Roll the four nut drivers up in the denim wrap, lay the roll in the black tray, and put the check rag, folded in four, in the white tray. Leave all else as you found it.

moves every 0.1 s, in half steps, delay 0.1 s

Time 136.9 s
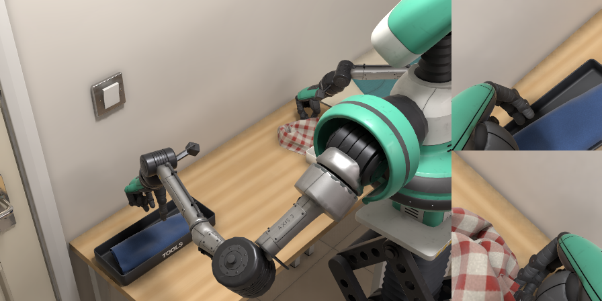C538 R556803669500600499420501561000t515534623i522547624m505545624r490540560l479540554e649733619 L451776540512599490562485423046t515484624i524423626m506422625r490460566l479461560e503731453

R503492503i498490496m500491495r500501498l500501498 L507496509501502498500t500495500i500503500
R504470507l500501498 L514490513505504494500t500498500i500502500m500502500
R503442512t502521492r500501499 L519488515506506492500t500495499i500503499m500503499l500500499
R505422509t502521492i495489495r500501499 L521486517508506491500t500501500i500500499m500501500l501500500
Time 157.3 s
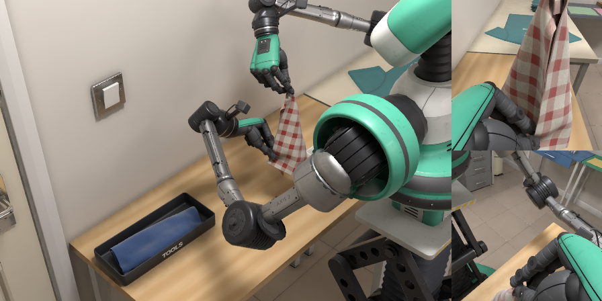C538 R531721586540591487464503407000t516541622i527548625m505540622r490543556l478542551e596703622 L524765579557577471455500411000t516461625i523452625m504455625r490459557l479459552e507745494

Lr500499499
hold
hold
Lr500499500
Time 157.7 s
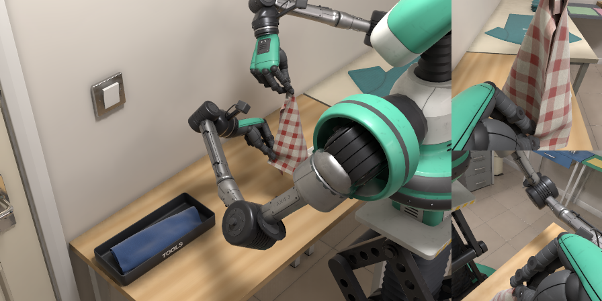C538 R531721586540591487464503407000t516541622i527548625m505540622r490543556l478542551e596703622 L524765579557577471455500411000t516461625i523452625m504455625r490458556l478458551e507745494

hold
hold
hold
hold
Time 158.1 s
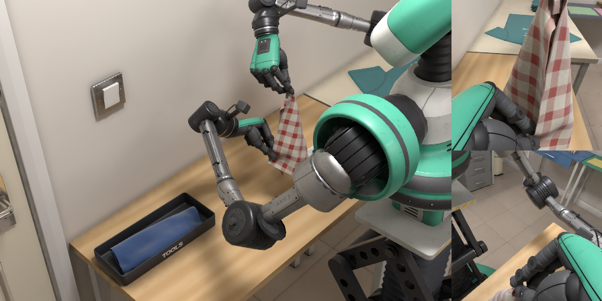C538 R531721586540591487464503407000t516541622i527548625m505540622r490543556l478542551e596703622 L524765579557577471455500411000t516461625i523452625m504455625r490457556l478458551e507745494

Lt501482493i498508497m501506496l500500501
Lt500493497i501497501m502497499r500502504l501501503
Lt500504499i500489501m502487501r500503508l501502507
Lt499509500i500489500m502485501r500502505l500502504
Lt499511500i500486500m502484500r500500503
Lt500507501i500492500m501492500r500500502l500500502
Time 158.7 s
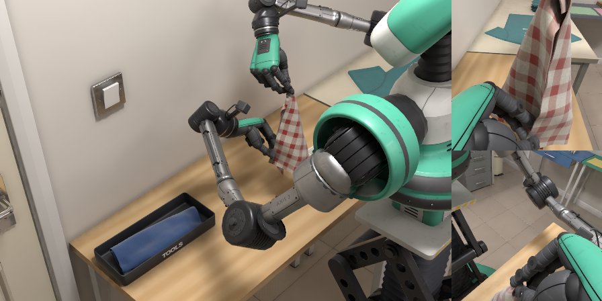C538 R531721586540591487464503407000t516541622i527548625m505540622r490543556l478542551e596703622 L524765579557577471455500411005t515464624i524444626m505444625r490460562l479460556e507745494

Lt500502500i500496500
Lr500500502
L504506499r500500502l500500502
L507518496
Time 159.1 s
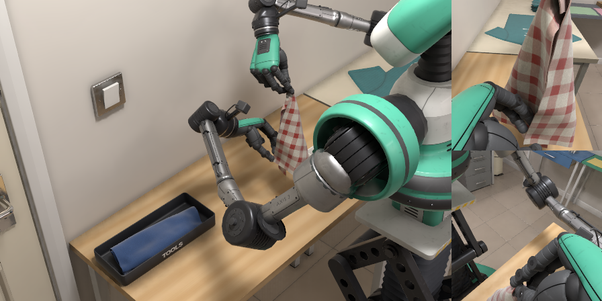C538 R531721586540591487464503407000t516541622i527548625m505540622r490543556l478542551e596703622 L524765579557577471455500411019t515470624i524436626m506436625r490460564l478460558e507745494

L509526495
L509528495l501500500
L508522498
hold
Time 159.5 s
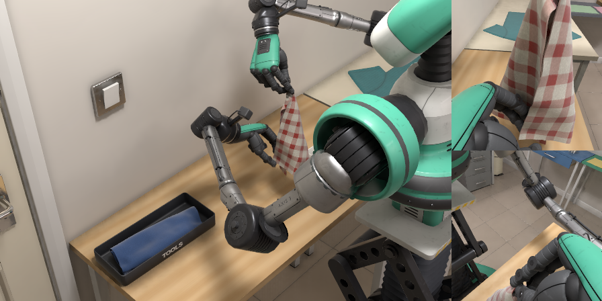C538 R531721586540591487464503407000t516541622i527548625m505540622r490543556l478542551e596703622 L525770578557577471455500411019t515470624i524436626m506436625r490460566l478461559e509746493

hold
Lt500497500i500504500m500503500
Lt500495500i500506500m500505500
Li500506500m500505500
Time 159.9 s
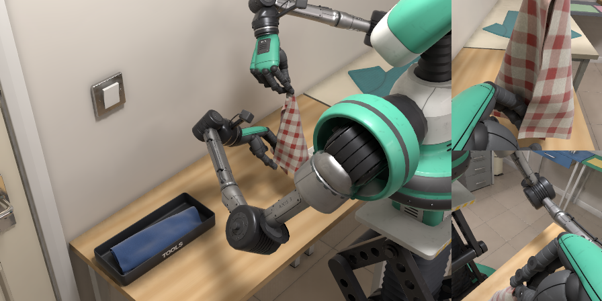C538 R531721586540591487464503407000t516541622i527548625m505540622r490543556l478542551e596703622 L526771578557577471455500411018t515470624i524437626m506437625r490460566l479461559e509747493

Lt500496500i500506500m500505500
Lt500496500i500506500m500505500
Lt500496500i500507500m500505500
Lt500496500i500506499m500505500
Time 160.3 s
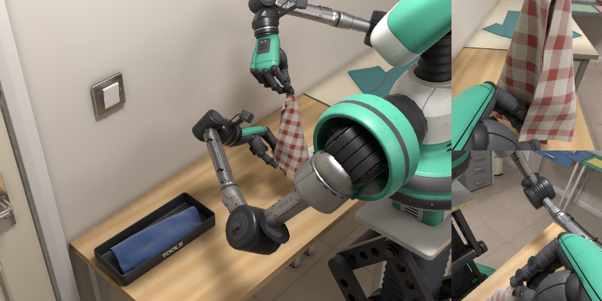C538 R531721586540591487464503407000t516541622i527548625m505540622r490543556l478542551e596703622 L526771578557577471455500411005t515464624i524445626m506443626r490460566l479461559e509747493

Lt500496500i500507498m500505500
Lt500495500m500506500
Lt500493500m500507499
Lt500493498i498502499m500504498
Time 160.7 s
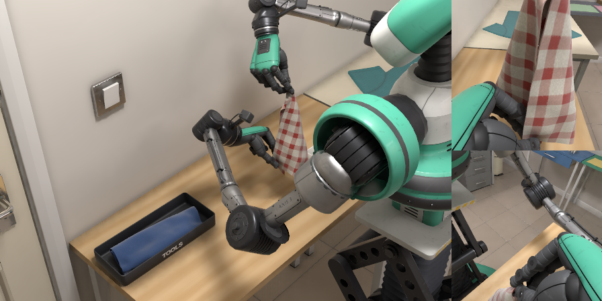C538 R531721586540591487464503407000t516541622i527548625m505540622r490543556l478542551e596703622 L526771578557577471455500411000t515463625i525450625m506448627r490460566l479461559e509747493

Lt501485495i497506498m499507496r500500498l500500499
Lt502478491i496510496m499509494r500500497l500500497
Lt503477491i496511496m499510495
Lr500500497l501500497
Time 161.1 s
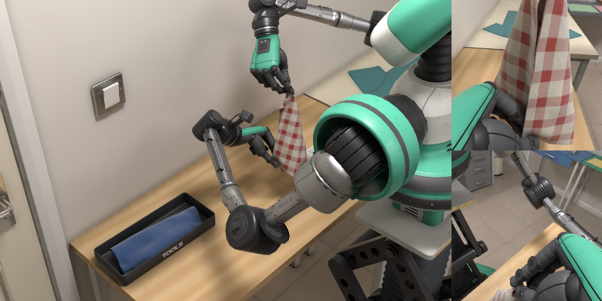C538 R531721586540591487464503407000t516541622i527548625m505540622r490543556l478542551e596703622 L526771578557577471455500411000t514461625i524450626m507450626r490460564l479460558e509747493

Lr500500497
Lt503477491i497511495l501499498
Lr500500497l500500498
Ll500500498
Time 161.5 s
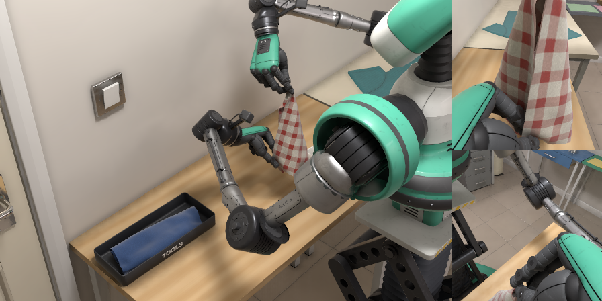C538 R531721586540591487464503407000t516541622i527548625m505540622r490543556l478542551e596703622 L526771578557577471455500411000t514461625i523450626m508451626r490460561l479460555e509747493

Lr500499497l500500498
Ll500499498
hold
Lr499499499l500499499
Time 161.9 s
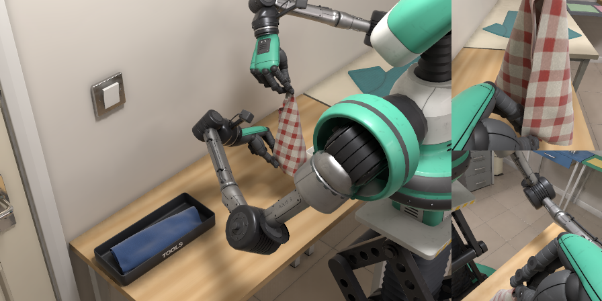C538 R531721586540591487464503407000t516541622i527548625m505540622r490543556l478542551e596703622 L526771578557577471455500411000t514461625i523450626m508451626r491459558l479460552e509747493

Lr499499499
Ll500499499
Lr500499499
hold
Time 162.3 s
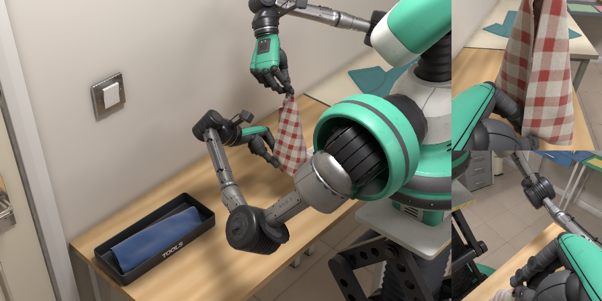C538 R531721586540591487464503407000t516541622i527548625m505540622r490543556l478542551e596703622 L526771578557577471455500411000t514461625i523450626m508451626r490458557l478459551e509747493

Lr500499499
hold
hold
hold
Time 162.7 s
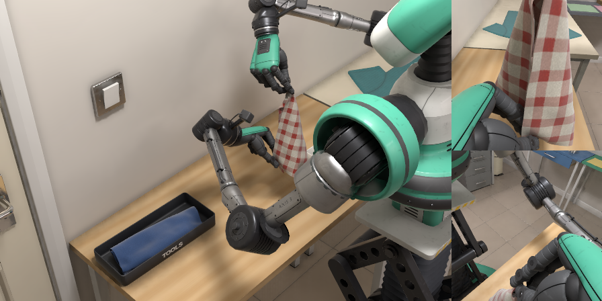C538 R531721586540591487464503407000t516541622i527548625m505540622r490543556l478542551e596703622 L526771578557577471455500411000t514461625i523450626m508451626r490457556l478458551e509747493

hold
hold
hold
hold
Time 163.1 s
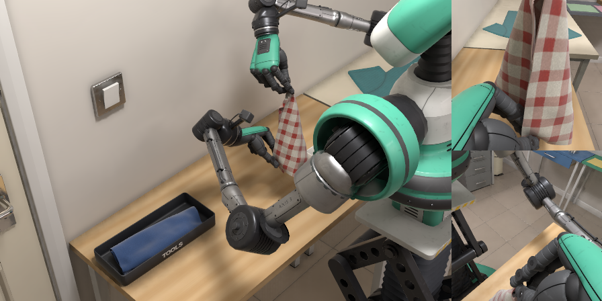C538 R531721586540591487464503407000t516541622i527548625m505540622r490543556l478542551e596703622 L526771578557577471455500411000t514461625i523450626m508451626r490457556l478458551e509747493

hold
hold
hold
hold
